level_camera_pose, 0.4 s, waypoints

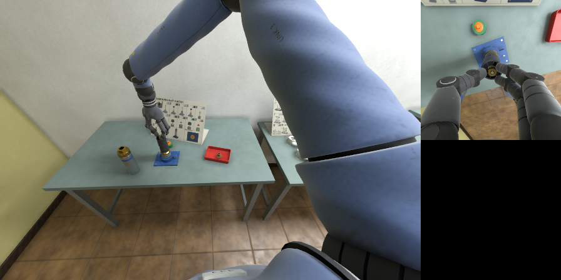R -287 496 614, 1 100 -1, 94 -1 -34, 17, tips 0 -21 176, 15 19 178, -15 19 178. Base. Head -16 41. Camera 706, 0 66 75, 100 0 0
R428624404501600499594499466017t500500500i500500500m500500500 B500500500 E500500

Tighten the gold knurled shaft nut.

R428624403501600500587500550018 E501500
